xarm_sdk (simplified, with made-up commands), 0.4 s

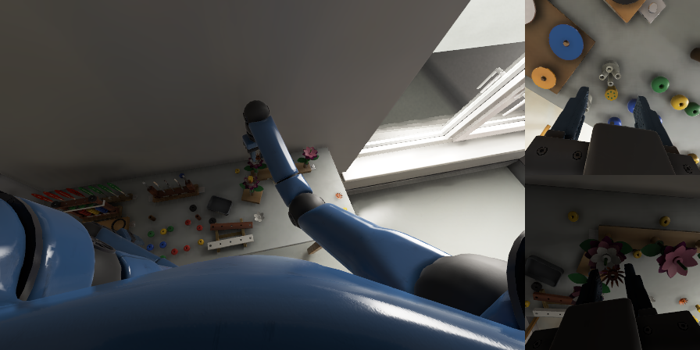R 547 43 186, -1 -1 -100, 47 -88 0, 33. L 197 502 49, 0 0 -100, 69 -72 0, 63. Base. Head 3 62. Camera 95 4 869, 47 2 -88, 5 -100 0
right.set_servo_cartesian([547.4, 43.3, 185.9, 179.9, 0.7, 28.3])
right.set_gripper_position(296)
left.set_servo_cartesian([197.5, 501.8, 49.3, -180.0, 0.0, 43.6])
left.set_gripper_position(570)
base.move(0.0, 0.0, 0.0)
head.move(2.9, 61.7)

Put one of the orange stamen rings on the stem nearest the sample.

right.set_servo_cartesian([552.7, 53.1, 187.2, 180.1, 0.0, 28.3])
right.set_gripper_position(279)
left.set_servo_cartesian([197.2, 501.5, 49.6, -180.0, 0.0, 43.6])
base.move(0.0, -0.2, 0.0)
head.move(2.8, 61.7)
